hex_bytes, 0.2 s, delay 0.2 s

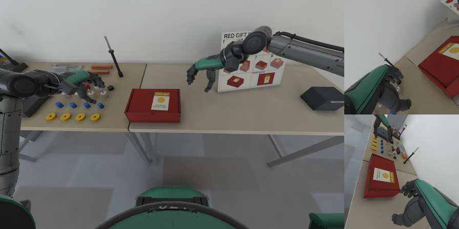R 108 302 380, -6 100 5, -82 -8 57, 60, tips 15 9 124, 21 84 125, 4 84 125, -12 84 121, -28 87 109. L -299 314 346, 5 97 26, -16 26 -95, 60, tips 15 -9 124, 21 -84 126, 3 -85 126, -13 -85 122, -27 -87 110. Base. Head 0 45. Camera 1277, 0 80 60, 100 0 0

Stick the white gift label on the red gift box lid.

done
